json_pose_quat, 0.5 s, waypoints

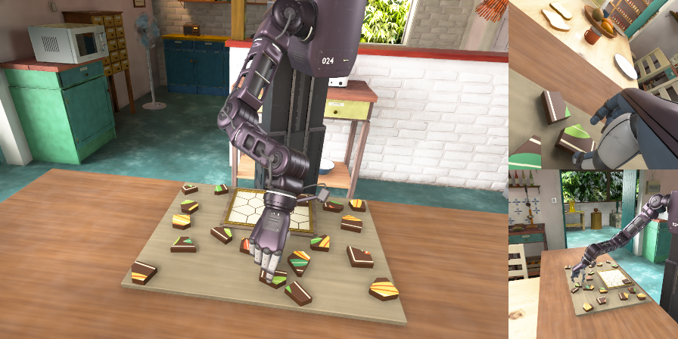R 542 -368 47, 0 0 -100, 76 -65 0, 26, tips 13 13 104, 13 66 105, 5 37 63, -8 34 56, -18 33 50. Base. Camera 926 -572 497, -81 33 -48, 35 93 4
{"arm": {"position": [0.542, -0.368, 0.047], "rotation": [0.001, 0.909, 0.416, 0.000], "gripper": 0.026, "thumb": [0.013, 0.013, 0.104], "index": [0.013, 0.066, 0.105], "middle": [0.005, 0.037, 0.063], "ring": [-0.008, 0.034, 0.056], "little": [-0.018, 0.033, 0.050]}, "base": [0.000, 0.000, 0.000]}

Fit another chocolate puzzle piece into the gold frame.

{"arm": {"position": [0.540, -0.367, 0.028], "gripper": 0.016, "thumb": [0.013, 0.018, 0.104], "index": [0.013, 0.058, 0.105], "middle": [0.005, 0.037, 0.062], "ring": [-0.009, 0.034, 0.056]}}
